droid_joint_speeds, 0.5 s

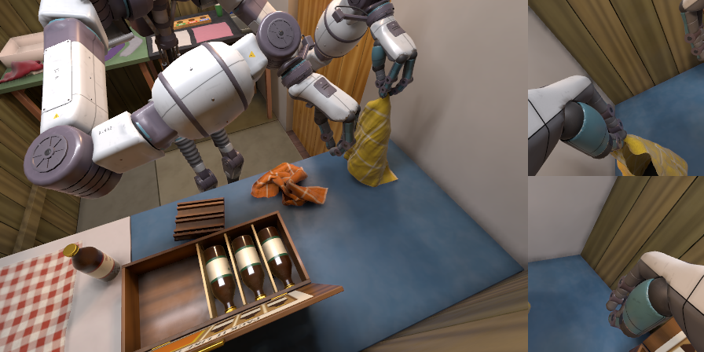R joints 82 33 -68 114 33 -88 68, 711 -3 309, 18 4 -98, 98 4 18, 0, tips 20 50 152, 32 68 155, 6 65 155. L joints 45 27 -7 118 34 -94 9, 700 246 322, 19 -4 -98, -95 24 -19, 0, tips 20 -49 153, 31 -58 153, 6 -63 154. Torso joints 539. Base. Camera 898 -389 717, -47 40 -79, 70 71 -6

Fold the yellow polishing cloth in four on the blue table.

[-0.28, 0.16, 0.13, 0.17, -0.27, 0.16, 0.52, 0.64, 0.002, -0.031, -0.002, 0.000, 0.029, -0.002, -0.001, 0.035, -0.002, 0.24, -0.13, -0.13, -0.02, -0.23, -0.15, 0.26, 1.00, 0.000, 0.000, 0.000, 0.000, 0.000, 0.000, 0.000, 0.000, 0.000, 0.000, 0.000, 0.000, 0.000]
